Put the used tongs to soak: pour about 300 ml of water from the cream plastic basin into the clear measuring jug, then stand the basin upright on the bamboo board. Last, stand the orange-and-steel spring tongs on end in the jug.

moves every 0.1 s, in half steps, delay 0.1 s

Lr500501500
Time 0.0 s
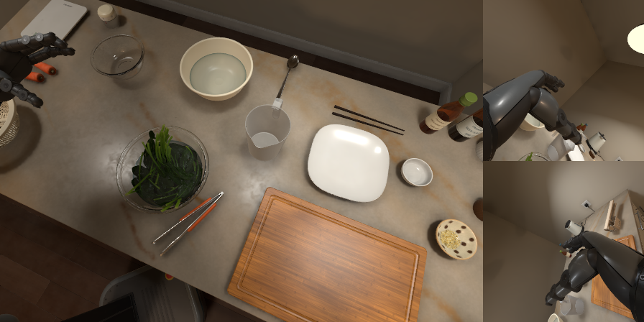C569 R509558213515502599595526485096t517487622i529606624m506607625r482607621e481613107 L410589330597498478479523405096t517513622i529394623m506393625r482393621e307617246

L505506506504500502500t500495502i499506501m500506500r501506500
L513514513511500507500t500489502i499511501m500512500r501512500e515524519
L524524527521502514500i499507501m500512500r501511500e522532538
L535538541530502519500i500505500m500505500r500505500e526526556
L547552554540502525500t500497500i500503500m500503500r500503500e531520572
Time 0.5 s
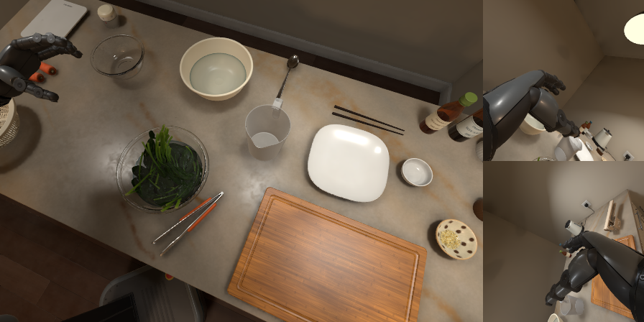C569 R509558213515502599595526485096t517487622i529606624m506607625r482607621e481613107 L415594336597510477475534409081t517502624i528403625m506405625r483405621e311622254

L556562563549502530500t500494501i500505501e540518581
L561566569554502534500t500500499i500501500e545514584
L564570572555502535500t500495500i500503500m500502500e549508583
L565572571555502535500t500487500i499508500m500504500e553504578
L566572568557502534500t500501500i500499500m500499500e555500571
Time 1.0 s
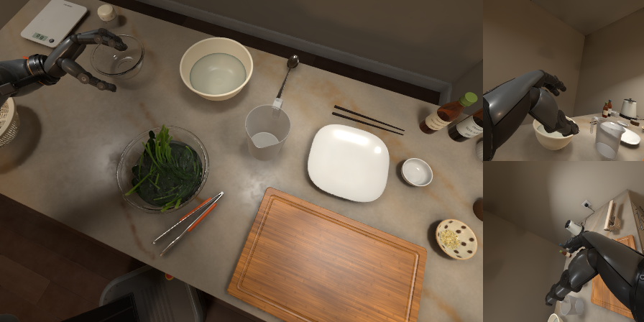C569 R509558213515502599595526485096t517487622i529606624m506607625r482607621e481613107 L431614354587548489457563435070t517495624i528410625m506408625r483406621e324627276

L566572568555502535500m500499500e554496567
L564572567554500534500m500498500e555494561
L558564559549500530500e552492551
L549556550542500525500e546494540
L537542537533500520500
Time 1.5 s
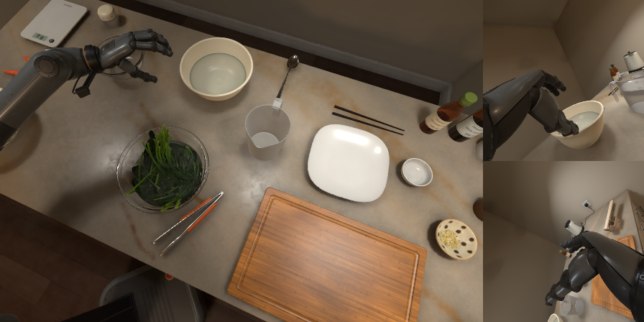C569 R509558213515502599595526485096t517487622i529606624m506607625r482607621e481613107 L447632372569570515436570468076t517500624i528407625m506407625r483406621e339626291

L524530524521500514500
L511516514512500509500
L504506505
hold
hold
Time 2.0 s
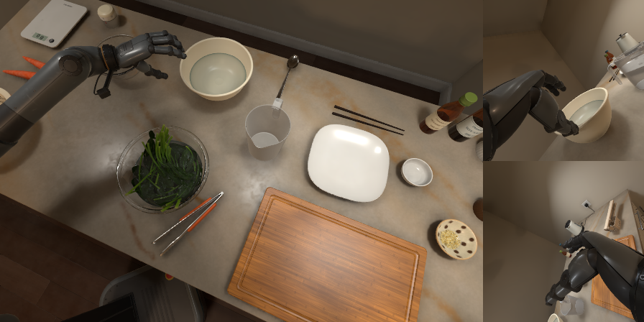C569 R509558213515502599595526485096t517487622i529606624m506607625r482607621e481613107 L450636376564573522431568476076t517500624i528407625m506407625r483406621e343626294

L500502500t500501500i500499500m500501500
L502512499t500496500i500503500m500505500r500505500
L504526499t500496500
L507544499m500505500r500505500
L511558501t500497500i500503500m500505500r500505500
L518568504t500497500i500503500m500505500r500505500
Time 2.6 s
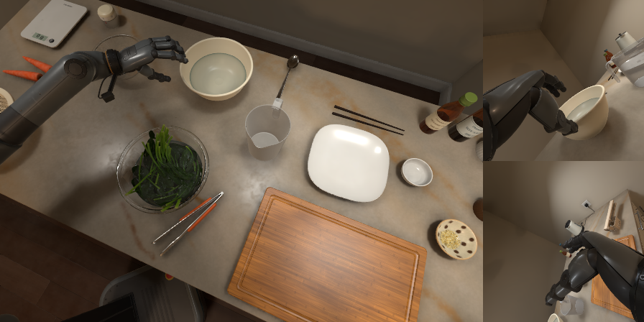C569 R509558213515502599595526485096t517487622i529606624m506607625r482607621e481613107 L451644376564573522431568475069t517496624i528409625m506412625r484412621e346630293

L521572507502498499500t500497500i500503500m500505500r500505500
L521568507t500497500i500503500m500505500r500505500e535526493
L518562507t500497500i500503500m500505500r500505500
L513548507t500496500i500503500m500505500r500505500
L511540504i500503500m500505500r500505500
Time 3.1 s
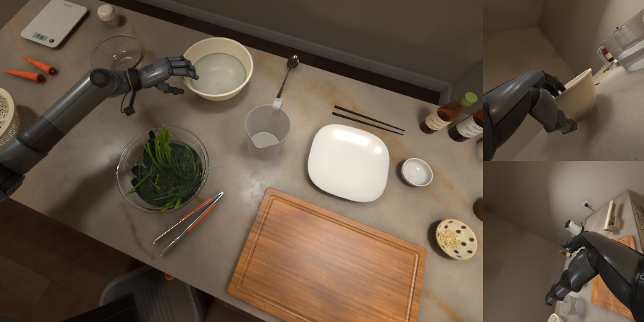C569 R509558213515502599595526485096t517487622i529606624m506607625r482607621e481613107 L456662377565573523431569476059t517492624i527414625m506420625r484419621e356637291

L508530504t500496500i500504500m500505500r500505500
L507524502t500496500i500504500m500505500r500505500
L503514500t500496500i500499500m500505500r500505500
Lt500496500m500505500r500505500
Lt500496500m500505500r500499500
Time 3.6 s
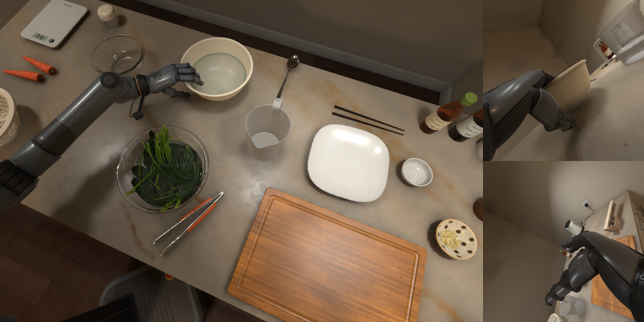C569 R509558213515502599595526485096t517487622i529606624m506607625r482607621e481613107 L458667378565573523432569476049t517487624i527415625m506427625r485427621e360639291

Lt499495500m500505500
Lt499495500i500499500m500505500
L500510500t500495500m500505500
Lt500495500m500505500
Lt500495500m500505500
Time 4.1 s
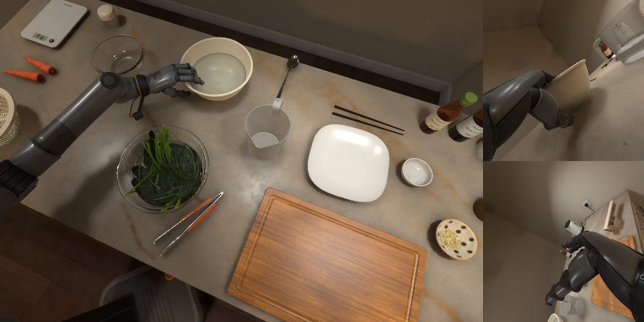C569 R509558213515502599595526485096t517487622i529606624m506607625r482607621e481613107 L458667378565573523431569476040t517480624i527412625m506435625r485425621e360639291

Lt500495500m500501500
Lt500495500m500499500
Lt500495500
Lt500496500
Lt500496500
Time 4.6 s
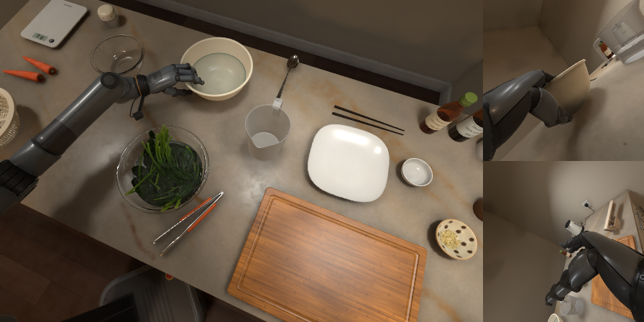C569 R509558213515502599595526485096t517487622i529606624m506607625r482607621e481613107 L458667378565573523431569476032t517473624i527412625m506436625r485425621e360639291

Lt500496500
Lt500496500
Lt500496500
Lt500496500
Lt500496500
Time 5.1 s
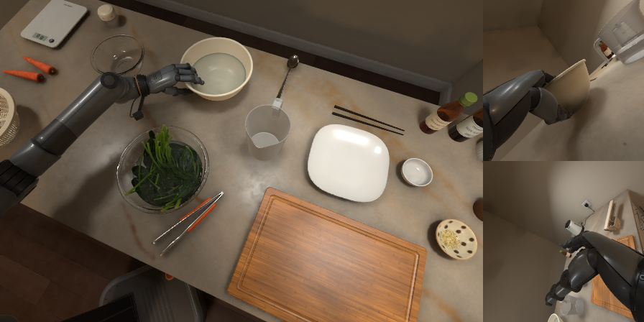C569 R509558213515502599595526485096t517487622i529606624m506607625r482607621e481613107 L458667378565573523431569476026t517467624i527412625m506436625r485425621e360639291

Lt500496500
Lt500496500
Lt500496500
Lt500495500
Lt500495500
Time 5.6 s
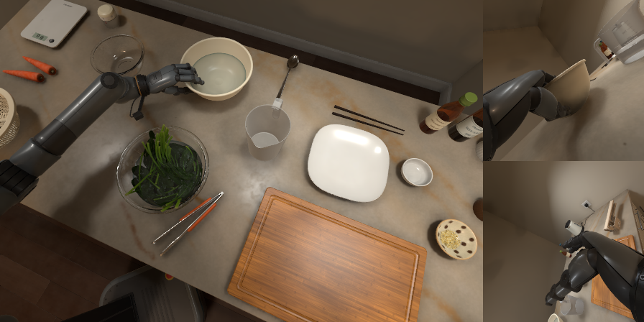C569 R509558213515502599595526485096t517487622i529606624m506607625r482607621e481613107 L458667378565573523431569476021t517461624i527412625m506436625r485425621e360639291

Lt500495500
Lt500494497i500504500m500503499r500501500
Lt502482492i499511500m500507498r500502500
Lt504472486i499518499m500510497r500504499
Lt504470485i499518499m500509497r500505499
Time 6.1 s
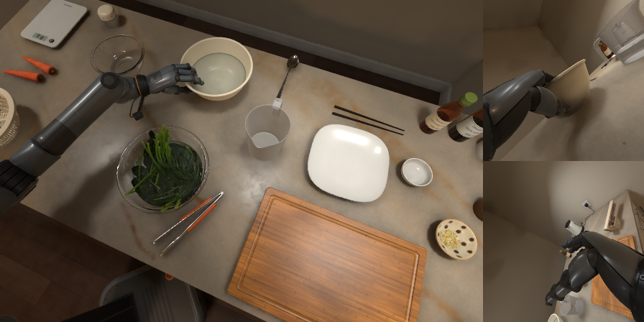C569 R509558213515502599595526485096t517487622i529606624m506607625r482607621e481613107 L458667378565573523431568476012t517457623i527416625m506440624r485425621e360639291

L501506502500500500500t504470485i499514498
Lt505469485i499510498m500507497r500503500
Lt505469485i499508499m500508497r500503500
Lt505468485
hold
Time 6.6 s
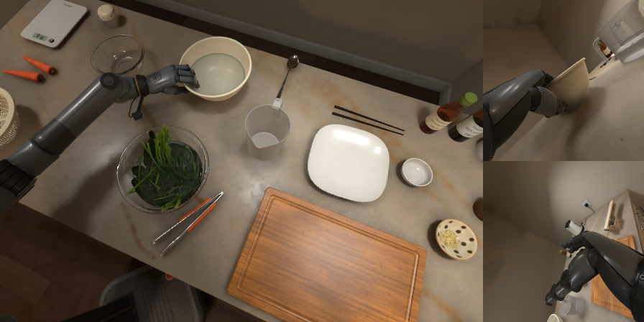C569 R509558213515502599595526485096t517487622i529606624m506607625r482607621e481613107 L457667378564574522430567475003t516455623i526429623m506442624r485430620e359638291

Li500506499m500510496r500503500
L504502502
hold
Lt505468485i500505500m500511496r500503500
L504498502
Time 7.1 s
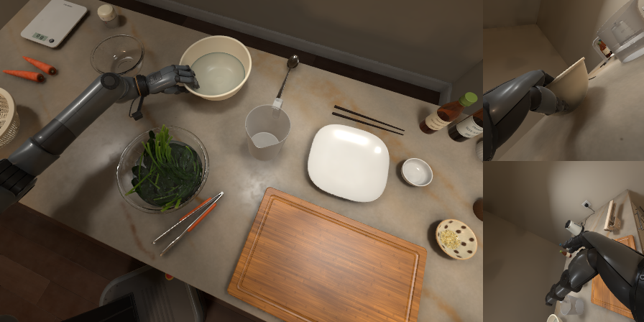C569 R509558213515502599595526485096t517487622i529606624m506607625r482607621e481613107 L458668378563574522430567475001t516454624i526432623m506441624r486433620e359638291

L503494500
L503488500t506468484i500506499m500512495r500503500
L503476498502502496500
L503464490502502496500
L502448483502504496500m500511495r500503499
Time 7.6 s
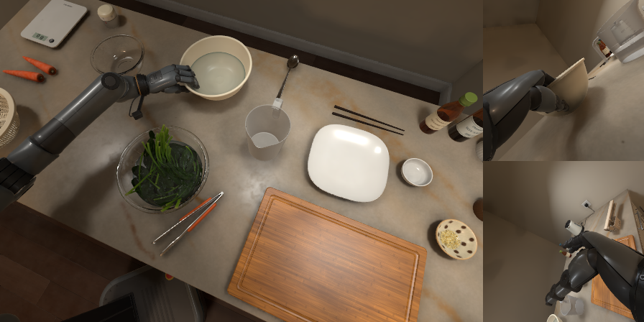C569 R510558214515502599595526485096t517487622i529606624m506607625r482607621e481613107 L458666378563575521429566475001t516456624i525433623m506444625r486436620e357637292

R497498492 L499434476502506496500
L496420465504508495500
L495418458504510495500e460474503
L498418451502512496500e461470505
L500418444502514499500
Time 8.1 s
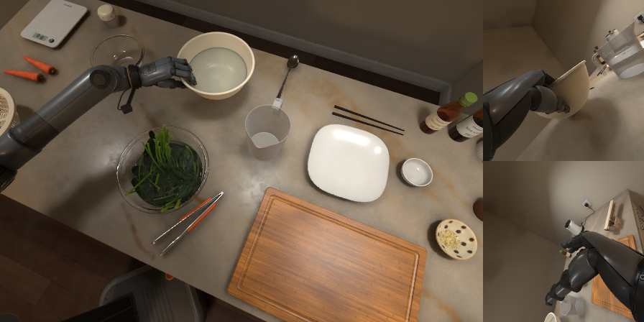C569 R509558214515502599595526485096t517487622i529606624m506607625r482607621e481613107 L458650370562577517426564479002t516458625i525433623m506445625r486438620e347628294

L499418440503516500500
L499418437501516502500
L498422436500516503500
R496498495 L498428436500516503500
L499438440500516503500
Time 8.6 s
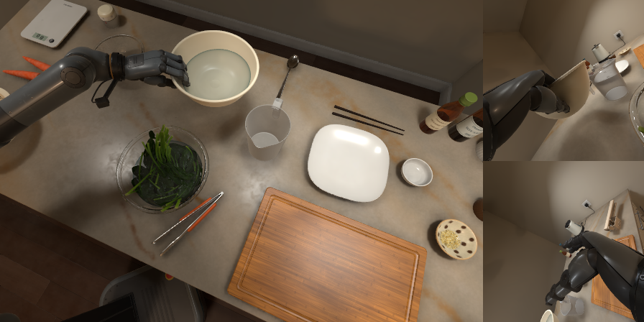C569 R510558214515502599595526485096t517487622i529606624m506607625r482607621e481613107 L458631355558581507419558489002t516458625i525433623m506445625r486438620e339618297

L499446443500516503500
L498456446499514506500
L498466448501514507500e495476506
L499476453501512507500
L500480457499510506500
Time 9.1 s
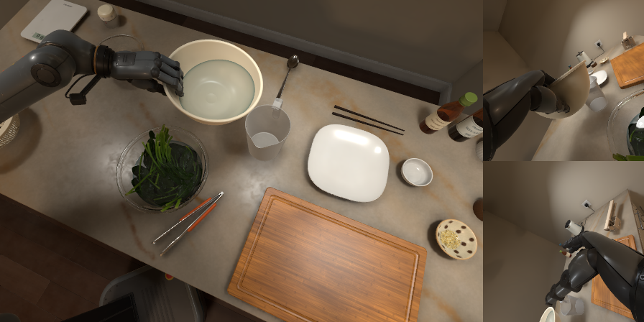C569 R509558214515502599595526485096t517487622i529606624m506607625r482607621e481613107 L458621340548588499412548499002t516458625i525433623m506445625r486438620e338609299

L499484463499510506500
L499488466500510503500
L499490470498508501500
L499490476500506500500
L497490482502504499500
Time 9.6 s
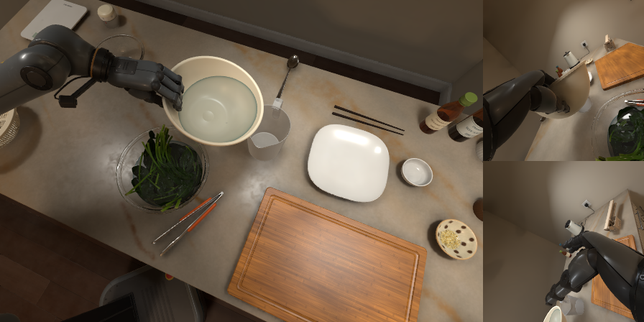C569 R509558214515502599595526485096t517487622i529606624m506607625r482607621e481613107 L458620331539592494408539506002t516458625i525433623m506445625r486438620e338606301

L496490488501502494500
L497490492
hold
L499492496500502490500
hold
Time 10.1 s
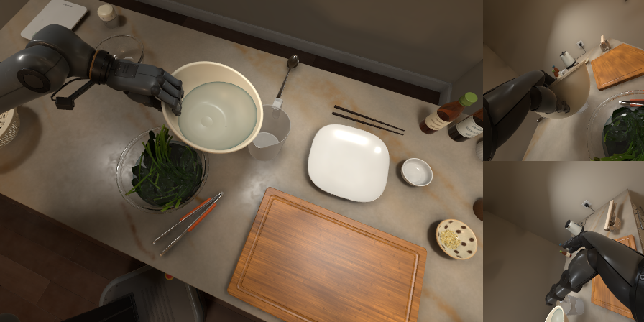C569 R509558214515502599595526485096t517487622i529606624m506607625r482607621e481613107 L458619329537593494408538507002t516458625i525433623m506445625r486438620e338606301

hold
hold
hold
hold
L498490497
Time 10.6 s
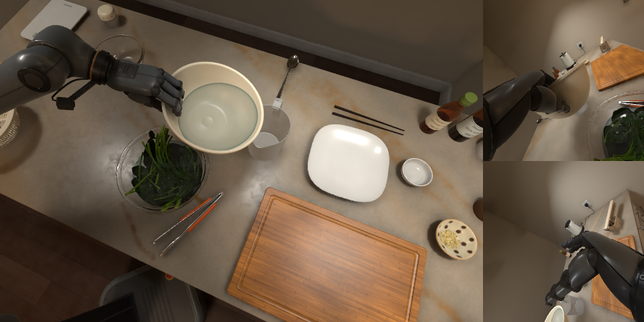C569 R509558214515502599595526485096t517487622i529606624m506607625r482607621e481613107 L458619329538592493408538508002t516458625i525433623m506445625r486438620e338606301

L496488495
hold
hold
hold
hold
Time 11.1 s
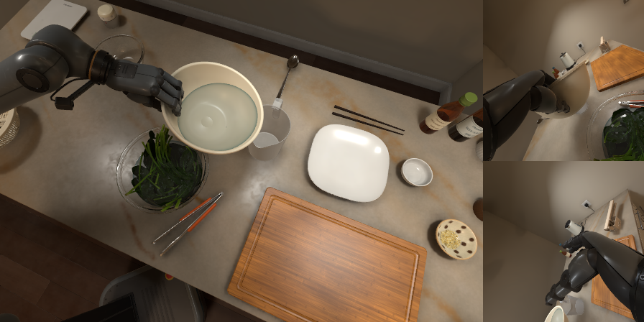C569 R509558214515502599595526485096t517487622i529606624m506607625r482607621e481613107 L458619329538592493408538508002t516458625i525433623m506445625r486438620e338606301

L499490498
L499488498501498494500
L500488500500498497500
L503486500500500497500
L504484502500500500500
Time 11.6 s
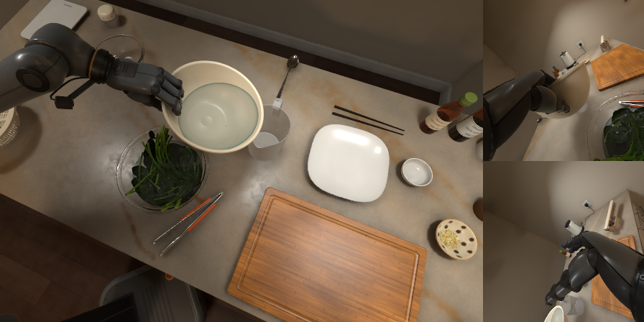C569 R509558214515502599595526485096t517487622i529606624m506607625r482607621e481613107 L459618330536593494407536507002t516458625i525433623m506445625r486438620e339604302

L504484502500500500500
L503486500500500500500
L503484500500500500500
L502484499500500500500
L500484497
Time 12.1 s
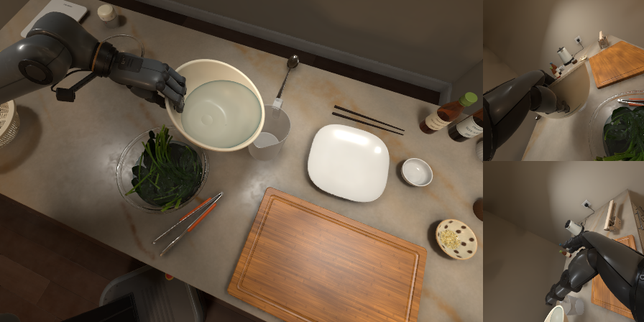C569 R509558214515502599595526485096t517487622i529606624m506607625r482607621e481613107 L460617331529595493405529507002t516458625i525433623m506445625r486438620e342599305

L500486497501502494500
L500488497502502496500
hold
L500490497499500496500
L500488497499500496500
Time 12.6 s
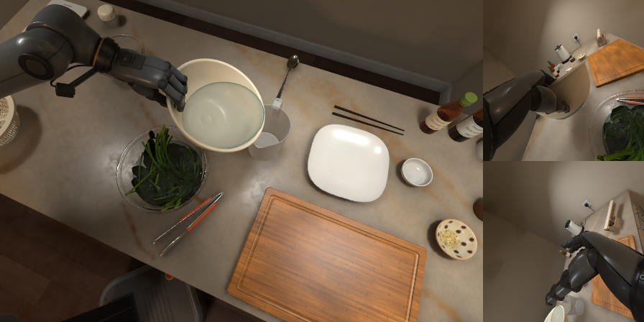C569 R509558214515502599595526485096t517487622i529606624m506607625r482607621e481613107 L460616330526596494404527508002t516457625i525433623m506445625r486438620e344597305

hold
L498486497501500494500
L499486498
L500486497501500494500
L500488497499500496500
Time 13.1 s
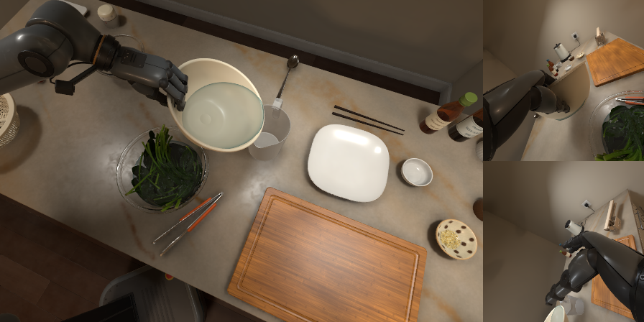C569 R509558214515502599595526485096t517487622i529606624m506607625r482607621e481613107 L461614331524597493403524507002t516457625i525433623m506445625r486438620e344595306

L500488497500500497500
hold
L500488497501500494500
L500488497501500494500e507484502
L500488497501500494500e504484502
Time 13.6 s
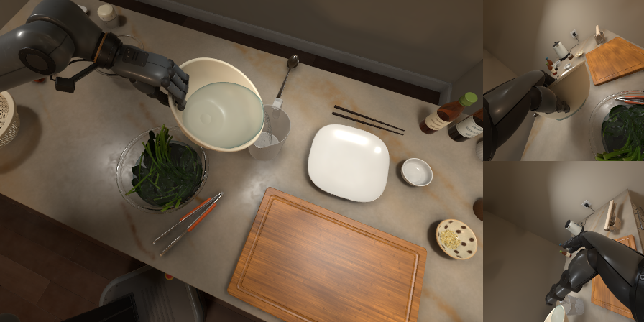C569 R509558214515502599595526485096t517487622i529606624m506607625r482607621e481613107 L461614330521598493403521507002t516457625i525433623m506445625r486438620e346591307

L499488496501500494500e506494501
L499488496501500494500e507502502
L499488498501500494500e507504499
Re499500498 L499488498499500496500e508504504
L500488497e507502499
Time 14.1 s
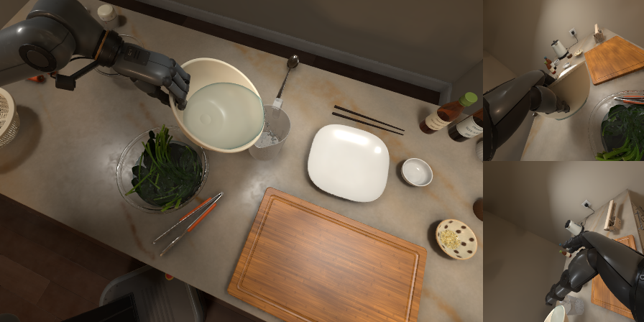C569 R510557214515502599595526485096t517487622i529606624m506607625r482607621e480612107 L461612331518598493402519508002t516457625i525433623m506445625r486438620e347587307

L499492496501500494500e506506505
L502486499502500496500e506502505
L502486499e508500507
L499488496501498494500e506500505
L499490496499498496500e505502504
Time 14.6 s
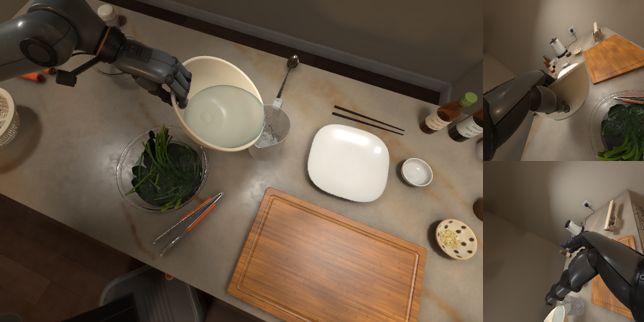C569 R510558214515502599595526485096t517487622i529606624m506607625r482607621e481613107 L462612331516599494402516508002t516457625i525433623m506444625r486438620e348585308

L500490497499500496500e505504504
L502488499501500494500e505504504
L500490497502500496500e508500504
L500490497i500506499m500511495e508502504
L500488497501500494500e508500504
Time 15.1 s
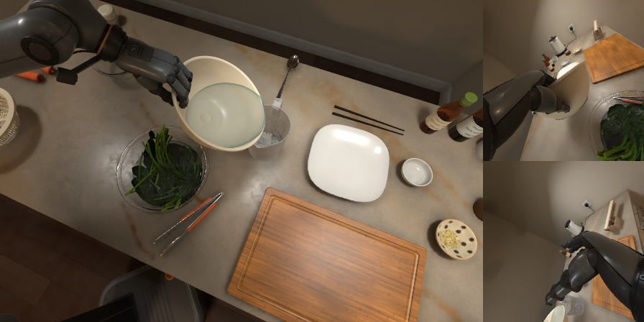C569 R509558214515502599595526485096t517487622i529606624m506607625r482607621e481613107 L462611330512599494401513507002t516457625i525433623m506444625r486438620e349583308

L500488497501500494500e505502504
L499490498e505506504
L499492498501500494500e505504504
L499490498501500494500e505506504
Le501506502
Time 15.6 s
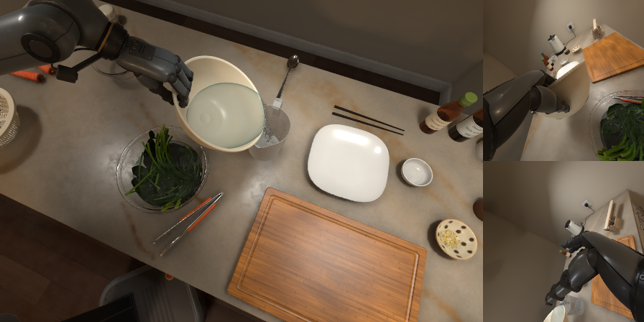C569 R509558214515502599595526485096t517487622i529606624m506607625r482607621e481613107 L463610330511599494401512507001t516457625i525434623m506444625r486438620e350581308

Le504508502
Le504510502
Le504510502
Le504510502
Le504510502
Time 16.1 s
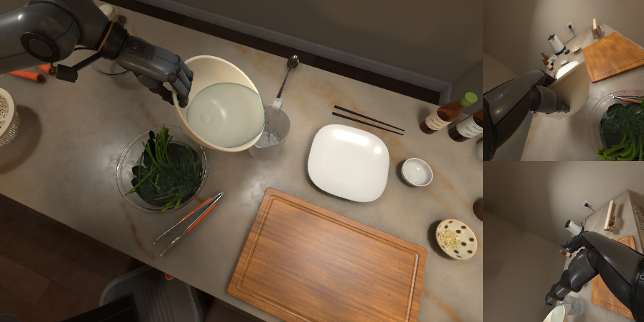C569 R509558214515502599595526485096t517487622i529606624m506607625r482607621e481613107 L463610330511599494401511507001t516457625i525434623m506444625r486438620e350580308

Le504510502
Le504510502
Le504510502
Le504510502
Le504510502
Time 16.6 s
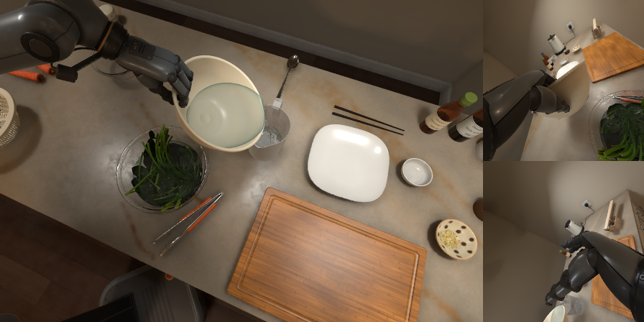C569 R509558214515502599595526485096t517487622i529606624m506607625r482607621e481613107 L463610330511599494401511507001t516457625i525434623m506444625r486438620e350581308

Le504510502
Le504510502
Le504510502
Lt505465483i500504499m500512493e504510502
Le504510502
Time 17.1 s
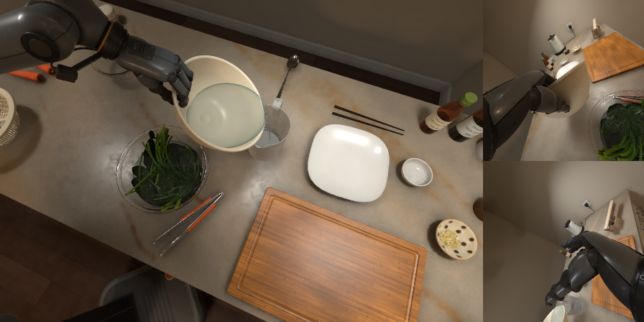C569 R509558214515502599595526485096t517487622i529606624m506607625r482607621e481613107 L463610330511599494401511507001t516457625i525434623m506444625r486438620e350581308

Le504510502
Le504510502
Le504510502
Le504510502
Le504510502
